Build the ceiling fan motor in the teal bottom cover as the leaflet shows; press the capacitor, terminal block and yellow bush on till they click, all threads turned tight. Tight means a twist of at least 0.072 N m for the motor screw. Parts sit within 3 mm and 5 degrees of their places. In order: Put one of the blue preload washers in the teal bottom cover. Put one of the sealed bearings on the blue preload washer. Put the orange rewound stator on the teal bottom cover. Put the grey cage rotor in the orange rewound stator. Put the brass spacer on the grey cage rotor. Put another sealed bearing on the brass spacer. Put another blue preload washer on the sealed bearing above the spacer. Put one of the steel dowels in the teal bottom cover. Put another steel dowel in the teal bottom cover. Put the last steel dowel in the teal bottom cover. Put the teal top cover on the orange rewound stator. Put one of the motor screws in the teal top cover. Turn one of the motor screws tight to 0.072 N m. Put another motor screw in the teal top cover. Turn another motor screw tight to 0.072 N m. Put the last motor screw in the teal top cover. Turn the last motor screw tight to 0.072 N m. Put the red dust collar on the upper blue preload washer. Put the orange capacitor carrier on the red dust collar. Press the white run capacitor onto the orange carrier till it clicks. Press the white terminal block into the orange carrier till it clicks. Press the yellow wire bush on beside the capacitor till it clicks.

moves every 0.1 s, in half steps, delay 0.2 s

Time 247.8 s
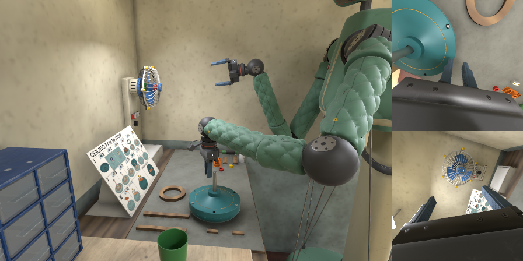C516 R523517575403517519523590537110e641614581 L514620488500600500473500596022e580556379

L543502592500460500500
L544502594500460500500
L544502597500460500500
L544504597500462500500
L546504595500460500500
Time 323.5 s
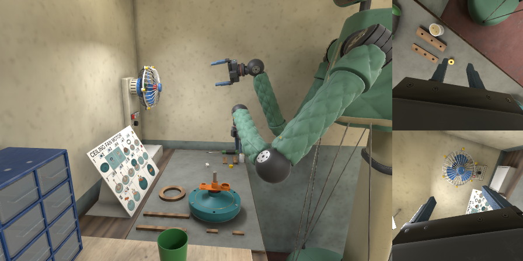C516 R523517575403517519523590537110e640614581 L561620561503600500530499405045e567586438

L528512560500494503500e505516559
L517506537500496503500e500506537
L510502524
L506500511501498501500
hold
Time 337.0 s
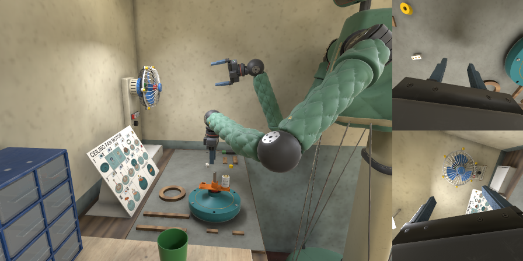C516 R523517575403517519523590537110e640614581 L520623531500600500484500401049e559564412

L490534602501472501500e485538602
L490530593501474501500e489534595
L493524579501478501500
L495518561501482501500
L498512541501488501500
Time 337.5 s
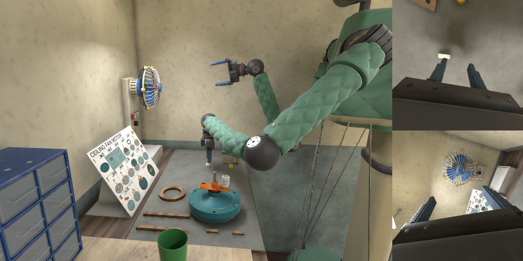C516 R523517575403517519523590537110e640614581 L517632556500600500508500400049e556574436

L500506525500492500500
hold
hold
hold
L501498501
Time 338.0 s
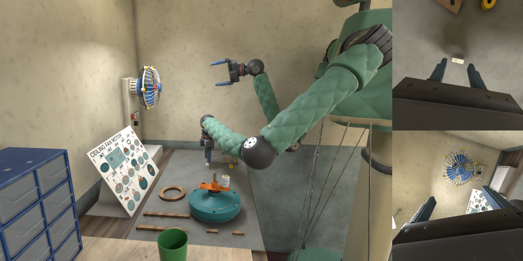C516 R523517575403516519523590537110e640614581 L516634562500600500515500401049e556576442

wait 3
L503500500
L503506500
L503516500
L501522501
L500526500
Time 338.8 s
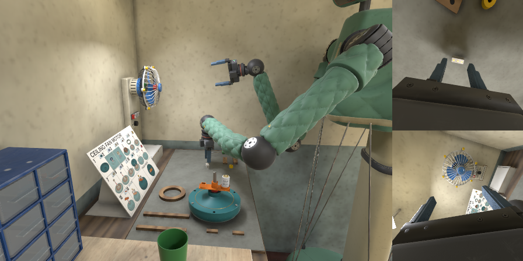C516 R523517575403517519523590537110e640614581 L516635562500600500515500401049e556577443

L500526500
L501520501
L501510501
hold
L503498500
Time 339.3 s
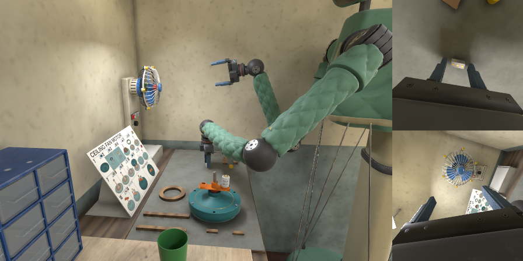C516 R523517575403517519523590537110e640614581 L516642562500600500515500401049e558579443

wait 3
L501498501499500501460
L501498501499500501460
L503496503500500500460
L504496501500500500468
hold
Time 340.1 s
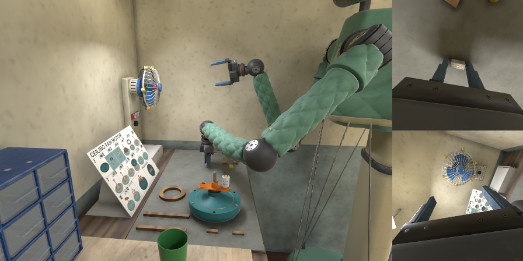C516 R523517575403517519523590537110e640614581 L516642562500600500515500401033e558579443

hold
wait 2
L501492501
L501488499
L501484493
L500482486
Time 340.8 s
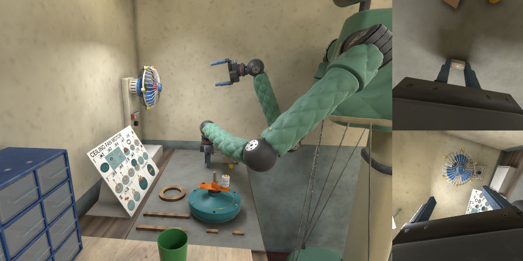C516 R523517575403517519523590537110e640614581 L516642562500600500515500401032e558578443

L498476469500502500500e495484474
L498472452500504500500e495480458
L495470432500504500500e501476441
L495470415500506500500e505476428
L493468404500508500500e509470418
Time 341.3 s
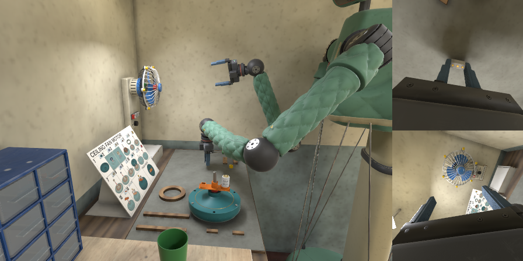C516 R523517575403517519523590537110e640614581 L515637554500600500513500401032e557575433

L491468397500508500500e511466414
L491466394500508500500e514460414
L491466394500508500500e518458415
L493466395499508499500e519456417
L491466394499506499500
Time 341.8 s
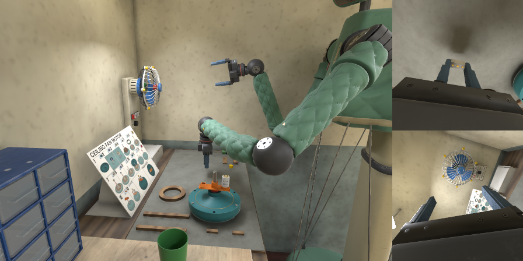C516 R523517575403516519523590537110e641614581 L512629528499600501506501400032e561565409

L493466392500508500500
L491466391500508500500
L493466392500508500500
L490464392500508500500
L491464394499508501500
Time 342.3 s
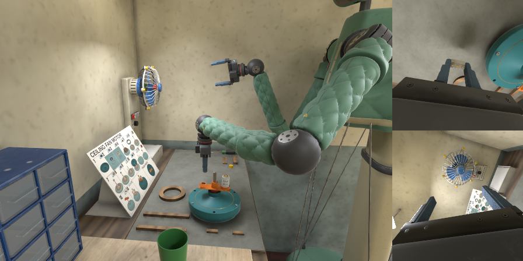C516 R523517575403516519523590537110e641614581 L509621501500600501500501400032e569552387

L493466392497508500500e530440434
L493470398499508499500e530442440
L493472407500506500500e530448448
L494480422500504500500
L496484439500504500500
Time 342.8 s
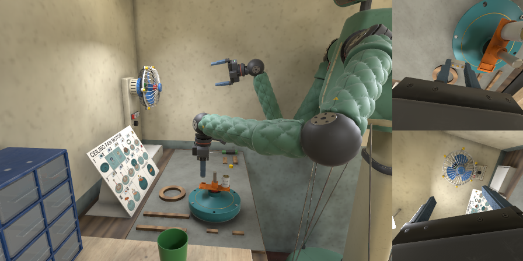C516 R523517575403516519523590537110e640615581 L507614476500600500493500400032e576540372

L498490460
L499494476499502501500
L500496489
L503496497
hold
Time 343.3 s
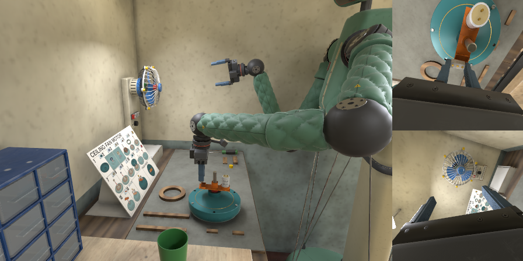C516 R523517575403517519523590537110e640614582 L505611461500600500490500401032e582531364

hold
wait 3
L503496500501500501500
L503498500501500504500
L504500499503500509500
L507500499506500511500
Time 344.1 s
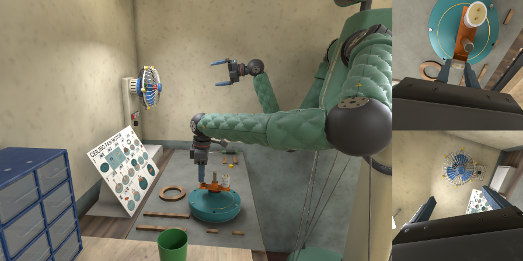C516 R523517575403517519523590537110e640614582 L505611461499600500490500401032e582531364

L510500496508500514500
L509502497507500516500
L506504497506500511500
L504506499504500507500
L503506500501500504500
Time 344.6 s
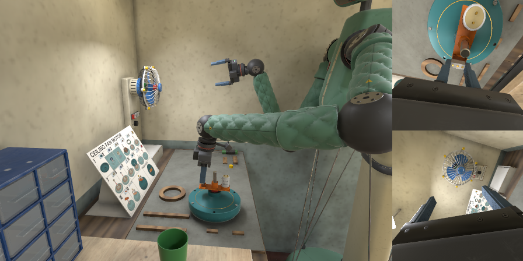C516 R523517575403516519523590537110e640614582 L506612460489599505490504401032e586528360

L503506503
L504504501
hold
L507498496
hold
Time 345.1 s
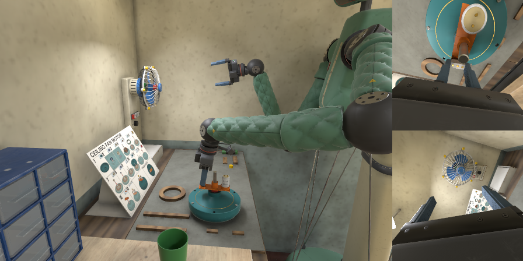C516 R523517575403517519523590537110e640614582 L506615460486599507489505401032e588528359

L506498497499500499500
L504498501497500494500
L503500503494500491500
L500500503493500487500
L500500503493500487500
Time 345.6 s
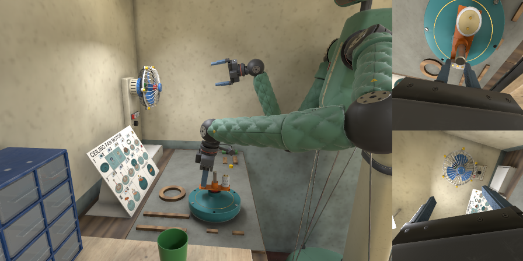C516 R523517575403516519523590537110e640614582 L507615459487599506489504401032e588528359

L500498503493500487500
L503498503494500491500
L501496501494500494500
L501496501497500497500
hold
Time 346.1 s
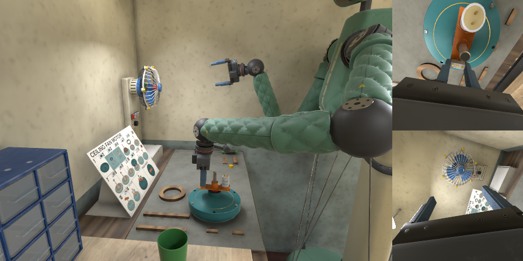C516 R523517575403517519523590537110e640614582 L506616459498600500490500401032e583532363

hold
L501500501
L501504501500500497500
L501512501
L501518501500500494500
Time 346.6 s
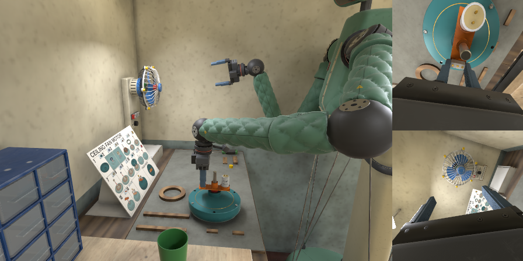C516 R523517575403516519523590537110e640614582 L506616459499600499490499401032e583532363

L501524501500500494500
L501530501499500493500
L501528501
L503526500500500500500
L503512500500500506500
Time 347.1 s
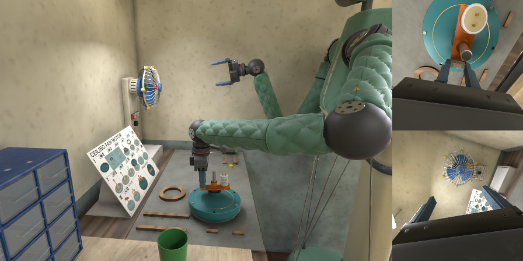C516 R524517575403516519523590537110e641614581 L506618460505600498489499401032e581535366

L504500499500500508500
L503492500500500508500
L503486500500500508500
L504486501
hold
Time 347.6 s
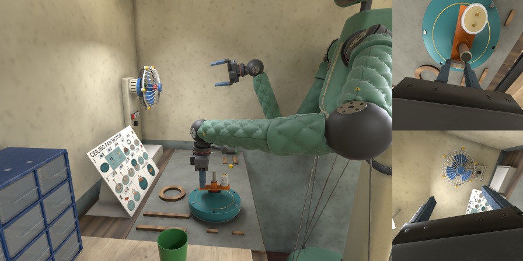C516 R523517575403517519523590537110e640615581 L506617460501600499489499401032e582534364

L504492501
hold
hold
hold
L501498501
L501500501
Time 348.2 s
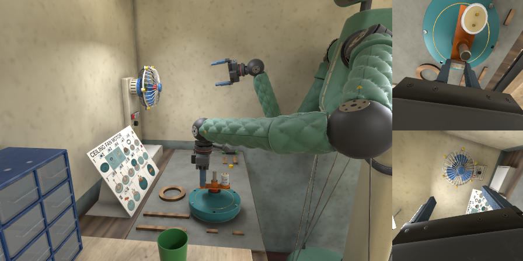C516 R523517575403517519523590537110e640614582 L506616460499600499489499401032e583533364

L501502501
hold
L501500501
hold
hold
hold
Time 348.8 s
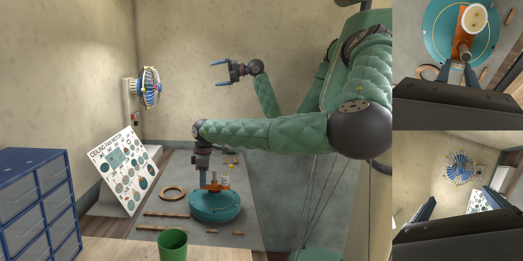C516 R523517575403516519523590537110e640614582 L506617460499600499489499401032e583533364

L503496500501500501510
hold
hold
hold
hold
hold
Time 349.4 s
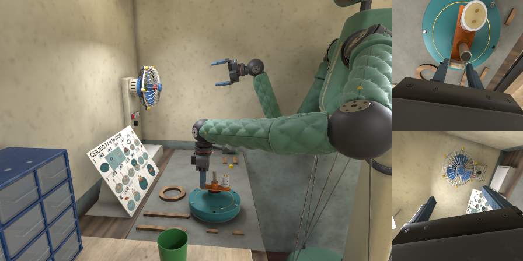C516 R523517575403517519523590537110e640614582 L506617459499600499489499401042e583533363

L503490503
L503482503
L504476504
L506474509
L510474521
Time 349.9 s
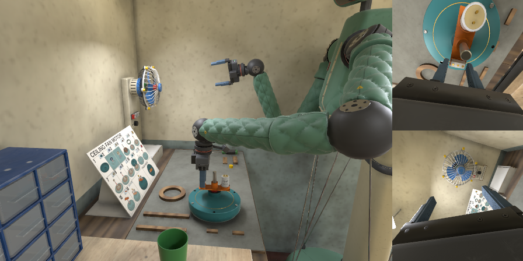C516 R523517575403517519523590537110e640614582 L506616460499600499489499401042e583532363

L517476537500502500500e483510517
L526486555500504500500e477518525
L533498571500504500500e473528532
L539510585500504500500
L541516597500506500500
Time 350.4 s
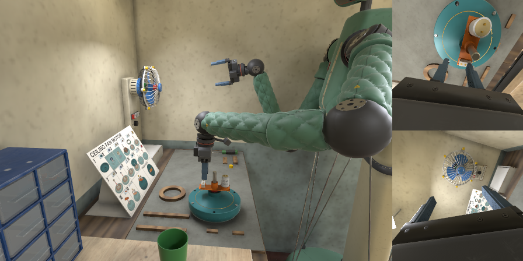C516 R523517575403516519523590537110e641614582 L510611468499600500487499401042e580534367

L543522601500506500500
L545524604500506500500
L546524601500506500500
L544524600500506500500
L544524600501506499500
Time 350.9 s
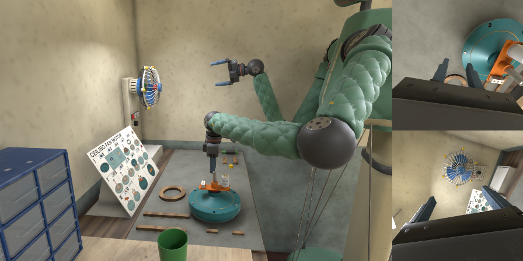C516 R523517575403517519523590537110e641614581 L519616490499600500483499401042e573546378

L546524601501506499500e471552576
L544526600500506500500e471550579
L543524601500506500500e474550582
L546526601500506500500
L544522600500506500500
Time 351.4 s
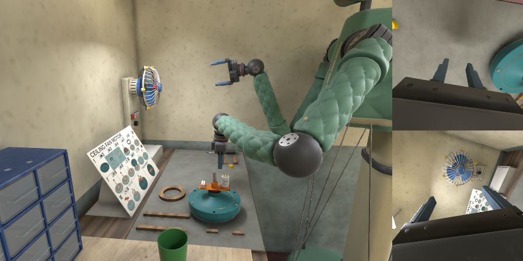C516 R523517575403517519523590537110e641614581 L531624518499600500477499403042e565563400

L546526601500506500500
L544524600500506500500
L543524595501506501500
L540522590501506501500e489532580
L533518574500506500500
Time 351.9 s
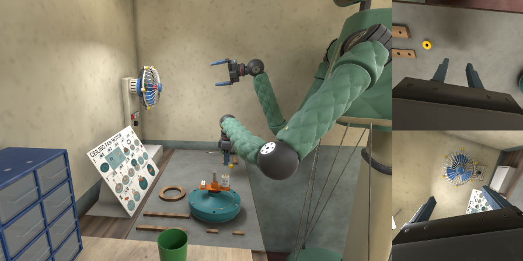C516 R523517575403517519523590537110e641614581 L541630541500600500473499404042e563573418

L526512558
L519508540
L512504524
hold
L504498504
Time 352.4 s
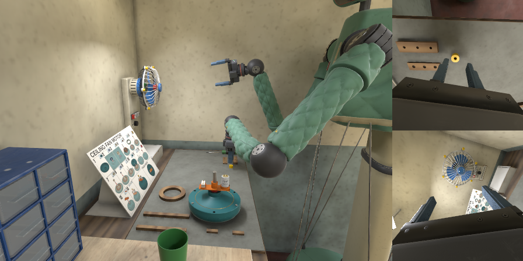C516 R523517575403517519523590537110e641614581 L549635559500600500469499405042e562580435

hold
L503498503500502500500
hold
hold
hold
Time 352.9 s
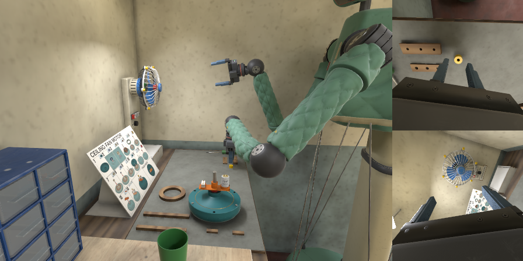C516 R523517575403517519523590537110e641614581 L549635560500600500468500405042e562580435

L503500500500500500495
L501506499
L501516499
L503524500
L503528500
L503526500
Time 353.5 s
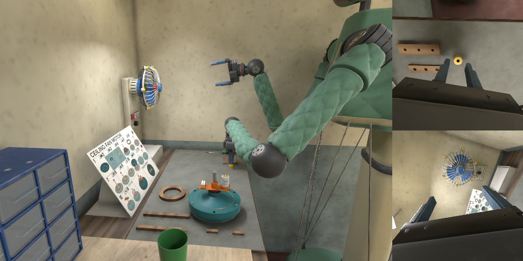C516 R523517575403517519523590537110e641614581 L549639560500600500468500405037e563581435

L501518499
L501510501
L501504501
hold
hold
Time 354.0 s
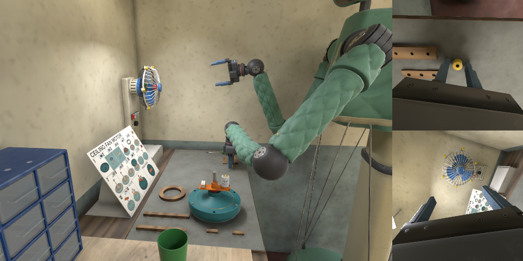C516 R523517575403517519523590537110e641614581 L549644560500600500468500405037e564582435

hold
hold
L501496501501500501463
hold
L503496500500500500500
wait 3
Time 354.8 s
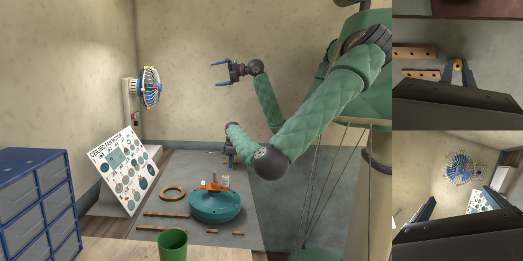C516 R523517575403517519523590537110e641614581 L549643559500600500468500405021e564582435

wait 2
L501494501
L503490500
L500484494
L499480487
L492474474e489482477
L488470459e489474463
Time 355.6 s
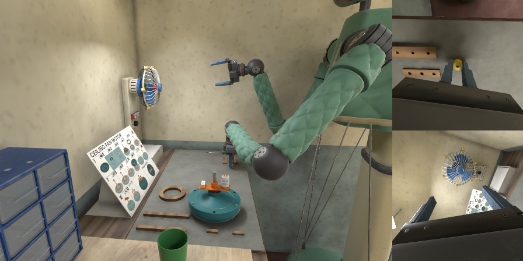C516 R523517575403517519523590537110e641614581 L549641558500600500468500405021e564582433

L479464439
L478462426
L474458413
L471454408
L471454405
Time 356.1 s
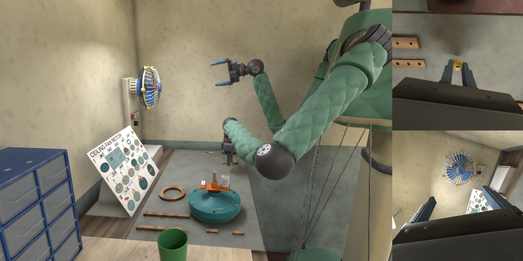C516 R523517575403517519523590537110e640614581 L543632542500600501468500405021e563573418

L471454408e508446419
L471456408e509442421
L469452405
L470454406
L470456406
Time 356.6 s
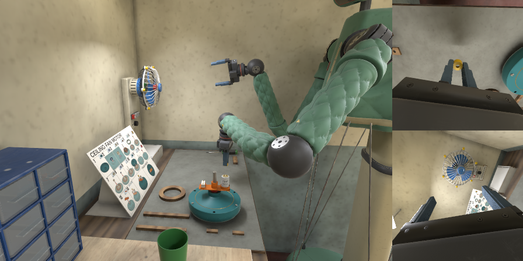C516 R523517575403516519523590537110e641614581 L535621518500600500468500405021e566559396

L469454405
L471454408
L470452406
L471456408
L471454405e529432441
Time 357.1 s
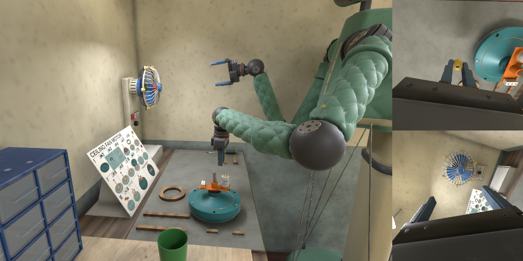C516 R523517575403516519523590537110e641614581 L527611496500600500468500405021e572547380

L471456408
L471460411
L474466419
L481476435
L484482449
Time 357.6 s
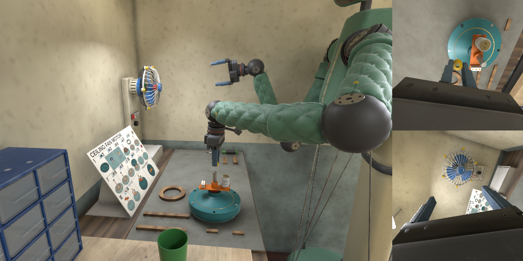C516 R523517575403516519523590537110e641614582 L519601472500600500468500405021e580530364

L490488467
L495492480
hold
hold
hold
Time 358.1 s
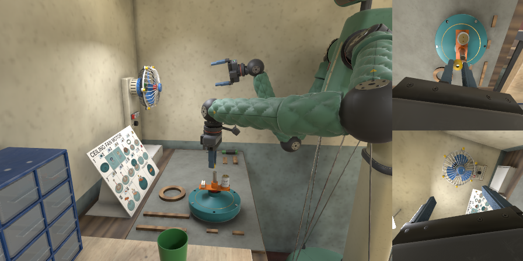C516 R523517575403517519523590537110e641614582 L515598461500600500468500405021e585523359

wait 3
L504498499
L507498496
L509498492
L510500490
L510504490
L510506493
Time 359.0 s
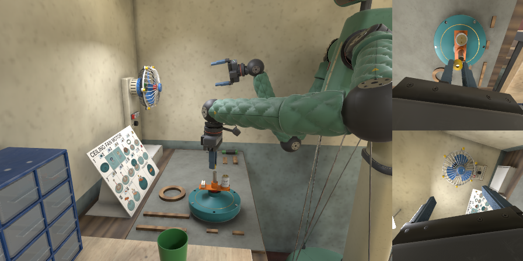C516 R523517575403517519523590537110e641614582 L516599460500600500468500405021e587521357

L507508496
L504510499
L503510500
L503506500
L501502501
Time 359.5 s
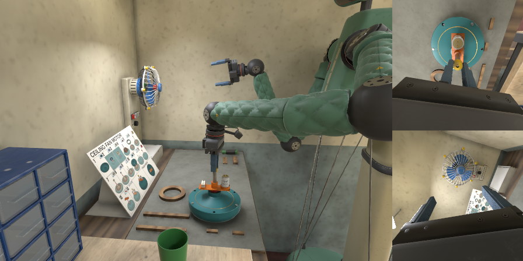C516 R523517575403516519523590537110e641614582 L517601458500600500468500405021e588521357

L503500503
hold
hold
hold
L503500500
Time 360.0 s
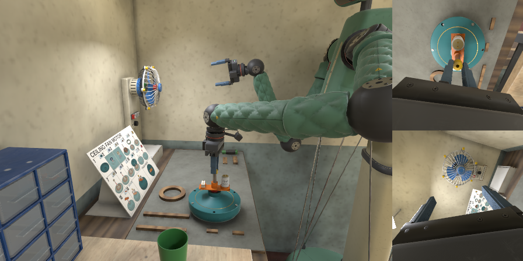C516 R523517575403517519523590537110e641614582 L517603458500600500468500405021e587522357

L503504500
L503510500
L501518501
L501526501
L503530500
L503530500
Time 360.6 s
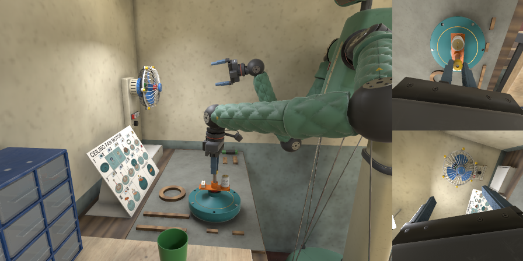C516 R523517575403516519523590537110e641614582 L517603458500600500468500405021e587522357

L503526500
L503514500
L504506501
L504500501
L504494501
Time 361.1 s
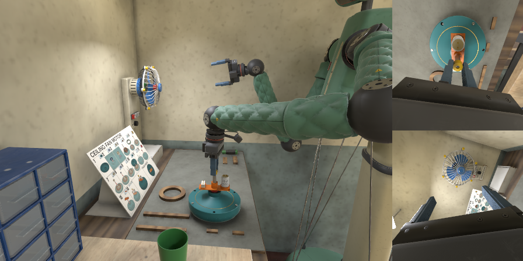C516 R523517575403517519523590537110e641614581 L517604458500600500468500405021e587523357

hold
hold
hold
L504494501
hold
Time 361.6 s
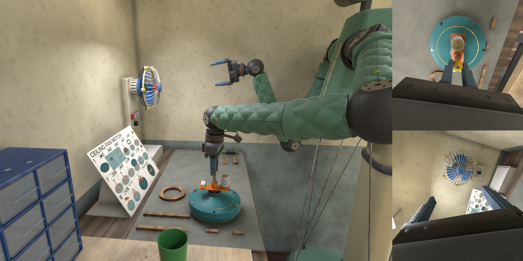C516 R523517575403517519523590537110e641614582 L517604458500600500468500405021e588523357

hold
L504494501500500500510
hold
hold
hold
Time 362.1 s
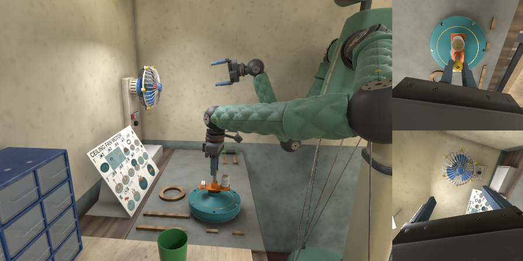C516 R523517575403517519523590537110e641614582 L517604458499600500468500405025e588522357

hold
hold
L501490501
L504482501
L513470504
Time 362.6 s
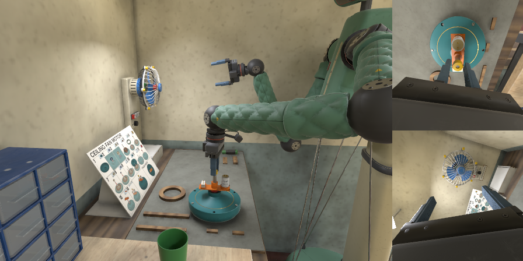C516 R523517575403517519523590537110e641614582 L517604458500600500468500405031e588522357

L523460509
L537450515
L549444519
L562444523
L566448525
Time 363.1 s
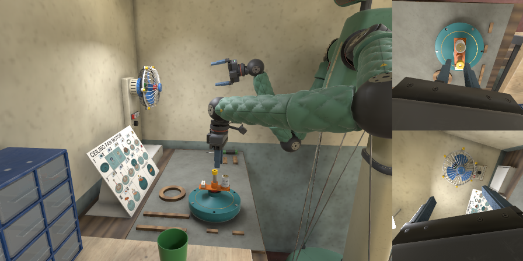C516 R523517575403516519523590537110e641614582 L524594461499600500468500405031e589518355

L561458522
L552468519
L538480513
L524488510
L511492506
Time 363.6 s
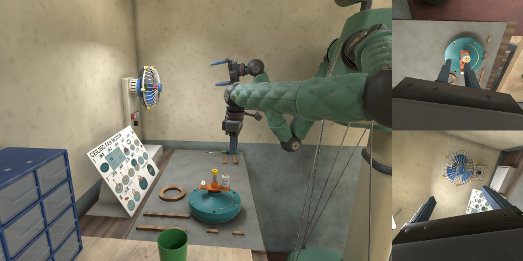C516 R523517575403516519523590537110e641614582 L537585465499600500468500405031e591515353

hold
L504496501
hold
hold
hold
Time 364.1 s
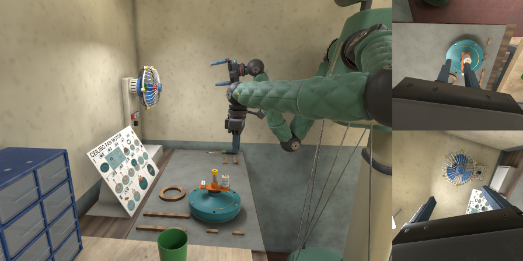C516 R523517575403517519523590537110e641614582 L538584466500600500468500405031e591514353

hold
hold
hold
hold
hold
